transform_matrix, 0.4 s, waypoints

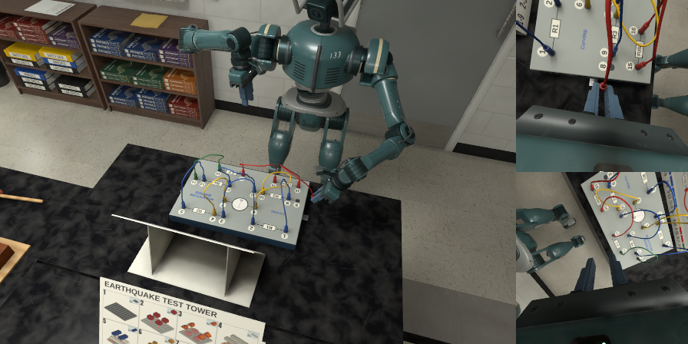R 401 -200 1170, 4 14 -99, 97 -25 0, 26. L 551 93 911, -4 -49 -87, -99 10 -1, 12. Base. Camera 1370 73 1883, -66 -16 -73, -25 97 2
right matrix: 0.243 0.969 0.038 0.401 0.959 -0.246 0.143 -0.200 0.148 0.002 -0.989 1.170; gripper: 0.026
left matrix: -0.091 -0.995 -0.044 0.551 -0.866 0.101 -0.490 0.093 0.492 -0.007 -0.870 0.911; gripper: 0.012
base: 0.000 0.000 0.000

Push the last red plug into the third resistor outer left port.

left matrix: -0.070 -0.996 -0.063 0.530 -0.701 0.094 -0.707 0.042 0.709 -0.005 -0.705 0.904; gripper: 0.000
